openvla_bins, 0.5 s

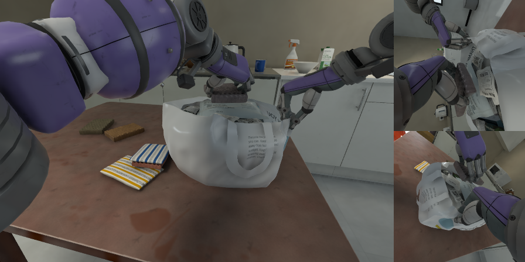R 220 -20 429, -4 84 55, -75 -39 53, 0, tips 14 40 125, 20 50 126, 4 47 126, -12 47 122. L 76 -100 465, -2 31 95, -100 6 -4, 64, tips 15 -7 124, 21 -85 125, 4 -86 126, -12 -79 122. Head -30 24. Camera 1078, 0 -91 -41

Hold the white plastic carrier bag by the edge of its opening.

128 126 127 128 128 128 0 128 128 128 128 128 128 128 128 128 128 128 128 129 158 142 126 127 130 129 128 128 128 128 128 128 128 128 128 128 128 128 128 128
